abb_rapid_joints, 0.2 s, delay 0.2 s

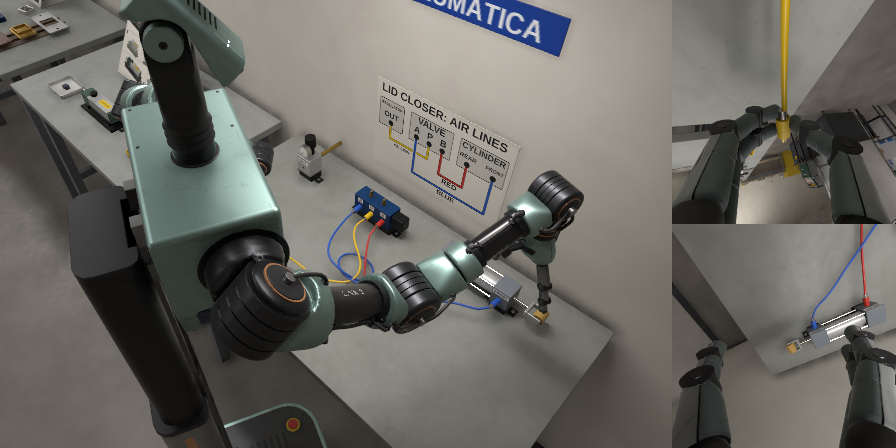R joints 48 -11 67 -8 -115 -85, 621 -144 301, 0 0 -100, 0 100 0, 126, tips 0 -75 146, 12 74 147, -12 74 147. L joints -45 58 112 40 -97 57, 98 506 115, -54 30 -78, -74 -61 28, 8, tips 0 13 144, 12 -11 146, -12 -13 146. Torso joints 930. Base. Camera 26 -620 1173, 25 64 -73, 93 -37 -1
T_ROB_R: MoveAbsJ [47.5,-11.3,67.3,-8.4,-115.2,-85.2], vmax, fine, tool0;
T_ROB_R: g_MoveTo 126.1;
T_ROB_R: Set_thumb [0.0,-74.9,145.6];
T_ROB_R: Set_index [11.5,73.7,146.7];
T_ROB_R: Set_middle [-11.5,73.7,146.7];
T_ROB_L: MoveAbsJ [-44.6,58.4,111.9,40.3,-97.2,57.0], vmax, fine, tool0;
T_ROB_L: g_MoveTo 7.9;
T_ROB_L: Set_thumb [0.0,12.7,144.1];
T_ROB_L: Set_index [11.5,-11.5,145.9];
T_ROB_L: Set_middle [-11.5,-13.2,146.1];
Set_torso [930.3];
Set_base [0.0,0.0,0.0];

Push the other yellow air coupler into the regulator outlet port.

T_ROB_R: MoveAbsJ [47.4,-11.3,67.6,-8.4,-115.3,-85.2], vmax, fine, tool0;
T_ROB_R: Set_index [11.5,73.6,146.8];
T_ROB_R: Set_middle [-11.5,73.6,146.8];
T_ROB_L: MoveAbsJ [-45.0,63.5,109.1,37.5,-91.4,46.2], vmax, fine, tool0;
T_ROB_L: g_MoveTo 0.0;
T_ROB_L: Set_thumb [0.0,-14.4,129.1];
T_ROB_L: Set_index [11.5,9.6,135.8];
T_ROB_L: Set_middle [-11.5,8.1,135.9];
Set_base [0.0,0.1,0.0];
